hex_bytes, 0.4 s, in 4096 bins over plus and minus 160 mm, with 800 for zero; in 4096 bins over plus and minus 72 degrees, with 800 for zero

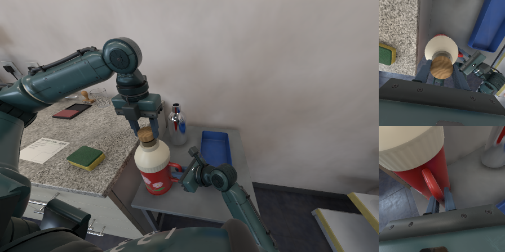R -50 452 282, -71 57 42, 51 0 86, 13. L -131 254 292, 1 100 0, 99 -1 -16, 49. Base. Head 18 38. Camera 556, 0 62 79, 100 0 0

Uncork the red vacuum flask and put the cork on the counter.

800800800800800800FF47F98037D48067FED04AEC800800800800800
